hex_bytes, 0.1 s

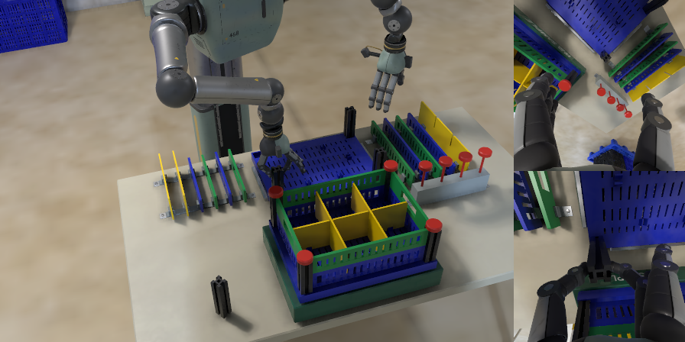R -2 1153 1346, 5 100 1, 96 -5 27, 23, tips 0 -22 144, 23 87 142, 0 19 145, -23 79 145. L 343 916 1405, 1 100 1, 57 -2 82, 126, tips 0 76 145, 23 -74 147, 0 -74 147, -23 -74 147. Base. Camera 1314, -4 65 76, 100 6 0

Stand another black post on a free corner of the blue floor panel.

8117FC808800800800F17800800800800800800800800800800800800800800800800800800000800800800800800800800800800800800800800800800
